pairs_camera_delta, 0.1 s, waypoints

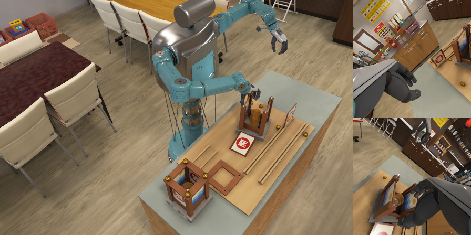R 386 -90 1430, 10 68 73, 83 -45 32, 70, tips 15 4 125, 21 89 125, 4 89 125. L 603 -397 1599, 10 69 72, -72 -45 53, 20, tips 15 -29 124, 21 -64 125, 4 -64 125. Base. Camera 2101, -10 -68 -73

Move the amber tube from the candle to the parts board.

R: position x=+28 y=+2 z=+26 rotation rx=-0.9 ry=-6.1 rz=-6.5 thumb thumb_x=+0 thumb_y=+0 thumb_z=+0 index index_x=+0 index_y=+0 index_z=+0 middle middle_x=+0 middle_y=+0 middle_z=+0 | L: position x=+0 y=+1 z=+0 rotation rx=+0.1 ry=-0.1 rz=+0.0 grip=-1 thumb thumb_x=+0 thumb_y=+0 thumb_z=+0 index index_x=+0 index_y=+1 index_z=+0 middle middle_x=+0 middle_y=+0 middle_z=+0 | base forward=+0 left=+0 turn_left=+0.0
